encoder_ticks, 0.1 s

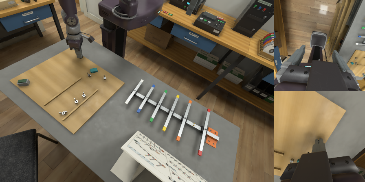R joints 120 21 53 102 0 3 25, -75 -428 30, 0 0 -100, -58 81 0, 3. L joints -29 10 0 115 0 55 29, 348 25 322, 0 0 -100, 0 -100 0, 94. Torso joints 802. Base. Camera 479 -797 593, -20 54 -81, 82 55 16
3408,2291,2654,3205,2050,2086,2327,3,1713,2165,2043,3358,2047,2675,2383,94,802,0,0,2048

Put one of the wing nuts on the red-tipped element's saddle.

3408,2288,2654,3208,2050,2086,2327,0,1714,2164,2043,3358,2047,2674,2382,94,802,0,0,2048
